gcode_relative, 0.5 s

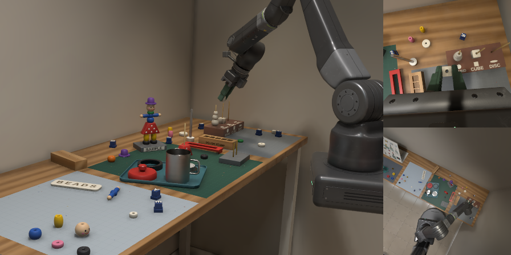R 506 -484 165, 47 -20 -86, -39 -92 0, 19. Base. Camera 261 1301 458, 20 -95 -23, -98 -21 4

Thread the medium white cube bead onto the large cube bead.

G91 G1 X-1.2 Y-0.3 Z0.4 A0.1 B-0.1 C0.0 S16.5
M100 (base) -49.1 -57.1 0.1
